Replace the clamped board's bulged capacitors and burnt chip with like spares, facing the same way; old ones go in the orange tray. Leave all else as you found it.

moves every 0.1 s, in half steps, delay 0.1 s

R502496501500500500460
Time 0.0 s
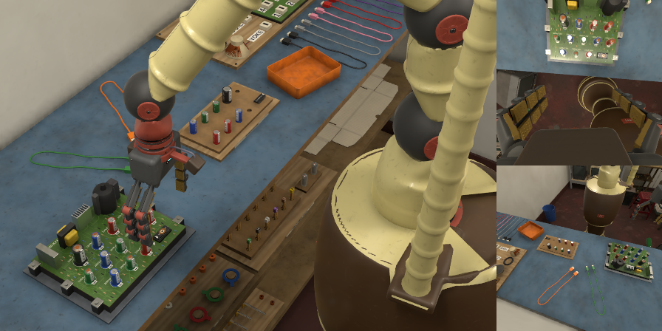C543 R462742479499600500544500590132e535597483

R494502508500500500460
R481508521500502500460
R460518538500504500500
R437528554500504500500
R425536565500506500460
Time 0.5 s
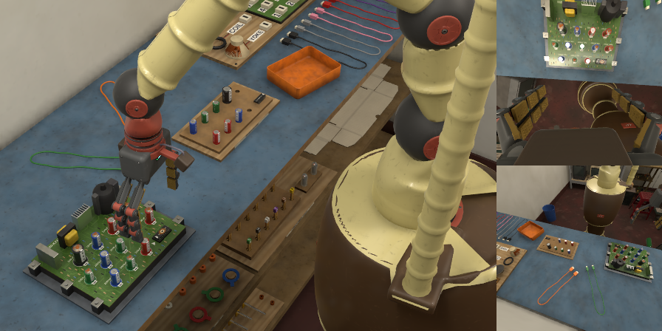C543 R456745484500600500546500589129e530599485

R420536569501508503460
R420534569501508503460
R421534567501508503460
R425532565502508501460
R431530559502506501460
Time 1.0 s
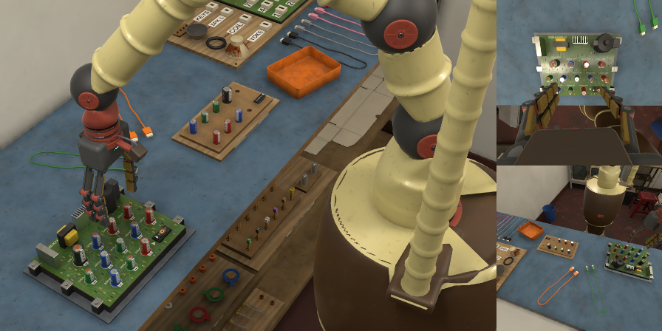C543 R434755501501600499552500586086e512611493

R446522548501504503460
R462514535502502504460
R480504518502500504465
hold
R502496501
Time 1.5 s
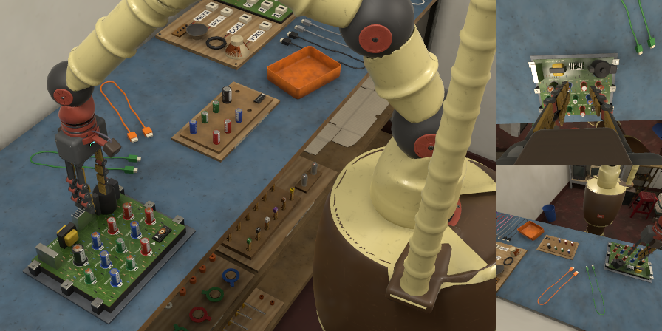C543 R423761510500600500554500584040e502621498

hold
hold
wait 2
R504494501
hold
hold
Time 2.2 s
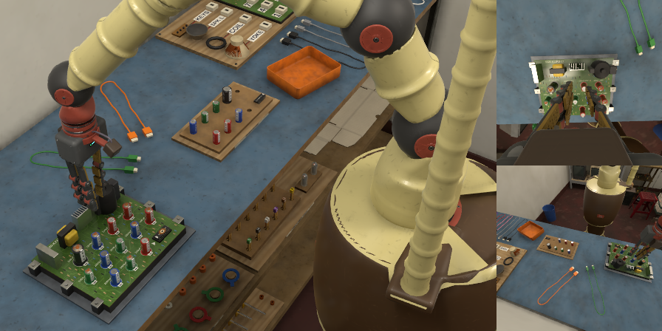C543 R423760510500600500554500584028e502621498

hold
R502504489
R501514474500502500500
R500532457
R499544451502502501500
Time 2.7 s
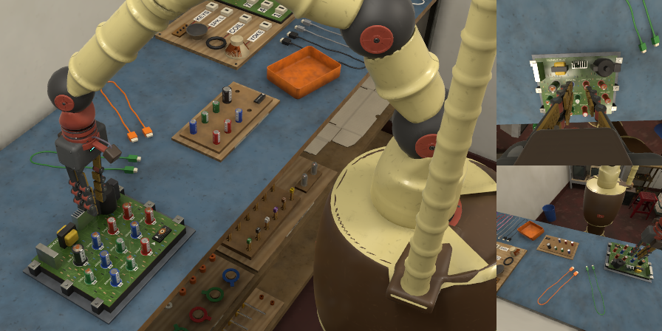C543 R423763507500600500554500584028e501621497

R502556465
R502560482
R504556498
R503548499
R502534501
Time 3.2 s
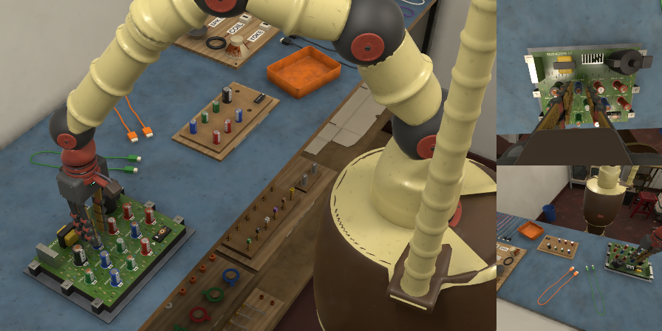C543 R423778501500600501555499584028e495630494

R504526501
R502512501
hold
hold
R504496501500500500472
hold
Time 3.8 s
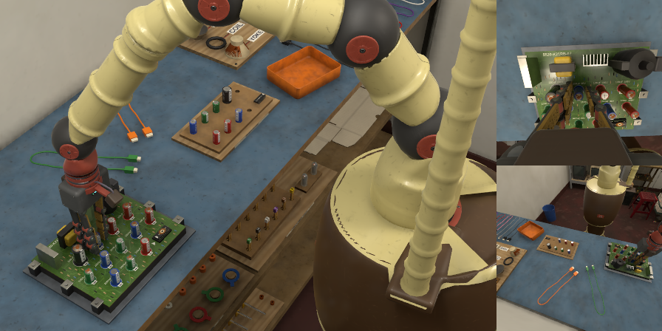C543 R423783501499600501555500584028e492634494

hold
hold
hold
R502496501
hold
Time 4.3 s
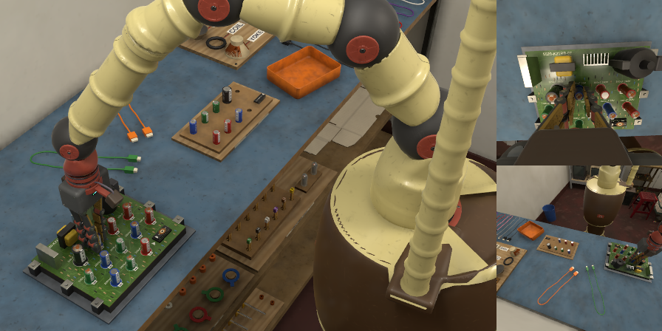C543 R423783500500600501555500584017e492634494

hold
hold
hold
R503484502
R503468502
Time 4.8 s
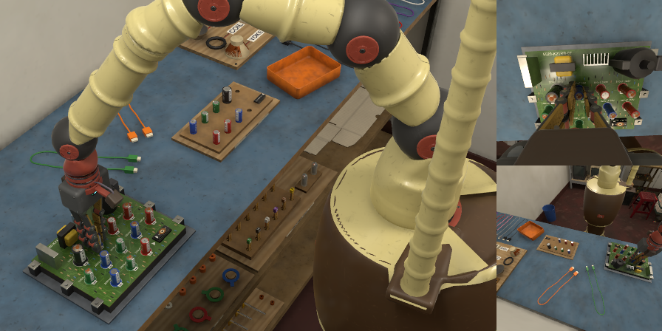C543 R423783500500600501555500584016e492634494

R503438502
R503418502
R508408510
R519416525
R542442555
